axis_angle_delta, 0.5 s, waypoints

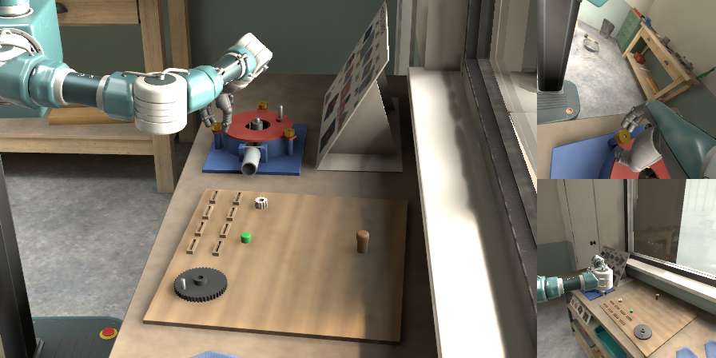R 457 74 72, -2 2 -100, -68 73 2, 33, tips 14 23 124, 23 71 125, 6 71 126, -10 41 66, -21 39 59. Base. Camera 620 -1741 906, -2 88 -47, 100 1 -3

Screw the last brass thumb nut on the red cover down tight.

position: 0.0 0.1 0.1; rotation: 0.01 -0.01 1.00 54.5; gripper: 2.5; thumb: 0.1 0.4 0.1; index: 0.1 -0.4 0.1; middle: 0.0 -0.6 0.0; little: 0.0 0.0 0.0
base: 0.0 0.0 0.0
